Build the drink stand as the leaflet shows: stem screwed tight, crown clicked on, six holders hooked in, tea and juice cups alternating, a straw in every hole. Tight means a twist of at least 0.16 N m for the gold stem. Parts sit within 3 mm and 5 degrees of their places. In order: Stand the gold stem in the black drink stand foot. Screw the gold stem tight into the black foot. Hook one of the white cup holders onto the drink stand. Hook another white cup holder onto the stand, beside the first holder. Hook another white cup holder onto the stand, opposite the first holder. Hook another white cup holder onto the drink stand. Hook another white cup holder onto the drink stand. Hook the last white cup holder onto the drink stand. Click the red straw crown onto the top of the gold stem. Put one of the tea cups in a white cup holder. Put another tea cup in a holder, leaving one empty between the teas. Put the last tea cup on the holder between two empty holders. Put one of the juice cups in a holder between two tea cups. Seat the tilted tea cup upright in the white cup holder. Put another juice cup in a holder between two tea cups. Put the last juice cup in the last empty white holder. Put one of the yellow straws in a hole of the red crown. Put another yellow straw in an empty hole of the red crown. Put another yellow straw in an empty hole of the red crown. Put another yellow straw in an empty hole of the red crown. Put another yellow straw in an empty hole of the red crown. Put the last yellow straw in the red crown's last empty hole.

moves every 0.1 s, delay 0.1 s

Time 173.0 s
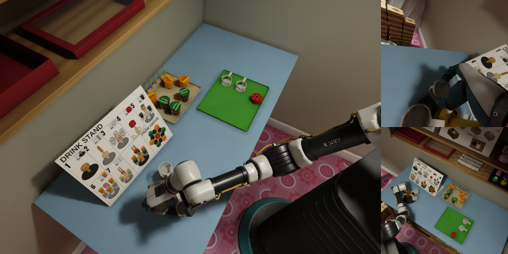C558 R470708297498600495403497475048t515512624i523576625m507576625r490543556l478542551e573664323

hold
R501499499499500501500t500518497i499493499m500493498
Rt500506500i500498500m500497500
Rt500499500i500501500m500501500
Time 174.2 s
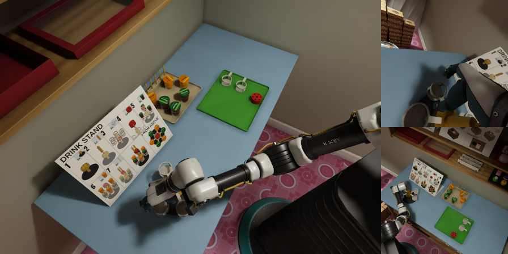C558 R473702297497600495403496476076t515501624i523592625m507592625r490541562l478540555e575666325

R553488503501508498500r500500502
R553492509501509498500l501499503
R551496517500510498500r500500502
R547501527500511499500
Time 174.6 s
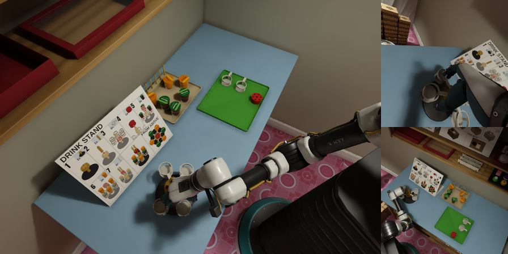C558 R492697298498600496401497487075t515501624i523592625m506592626r490541564l479539558e589673331

R542504534501510499500
R537506539501509499500
R532508539501509499500
R526507534501508499500
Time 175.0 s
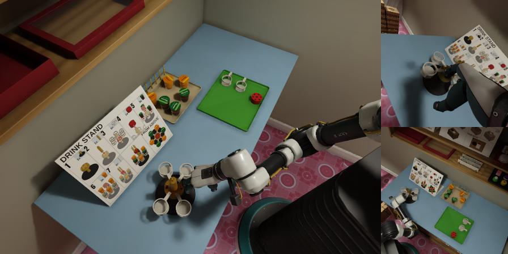C558 R509699311498600497400498501075t515501624i523592625m506592626r490541565l479539559e603674348

R520506528501506499500
R511503515
R504501505500501500500
hold
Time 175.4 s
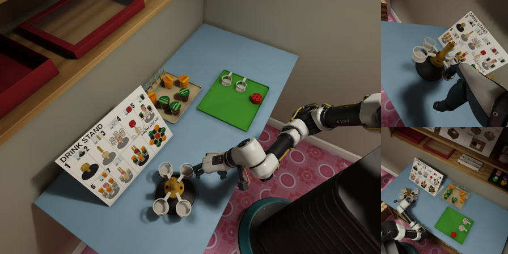C558 R518702323499600498400499510075t515501624i523592625m506592626r490541565l479539559e610666365

hold
hold
hold
R499500499
hold
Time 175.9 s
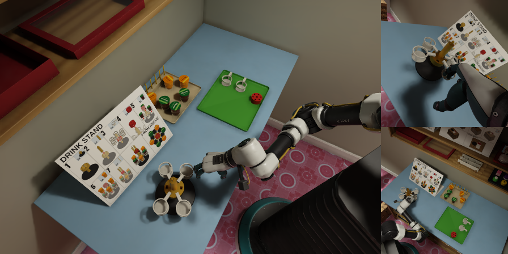C558 R518702323499600498400499510075t515501624i523592625m506592626r490541565l479539559e610666365

R499500499
hold
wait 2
B499499500
B497498500
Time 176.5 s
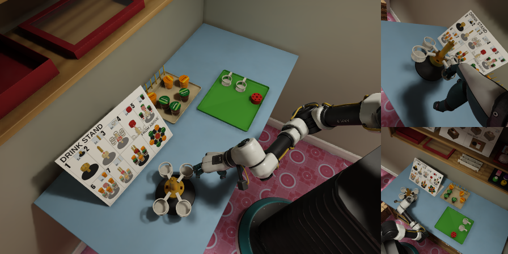C558 R517702323499600498400499510075t515501624i523592625m506592626r490541565l479539559e609666365

B495496500
B492493500
R501498500 B488491500
B485488500
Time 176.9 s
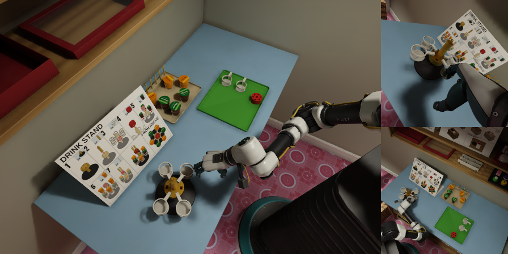C558 R518702325499600498400499510075t515501624i523592625m506592626r490541565l479539559e610666368

B482486500
B480484500
B477482500
B475480500
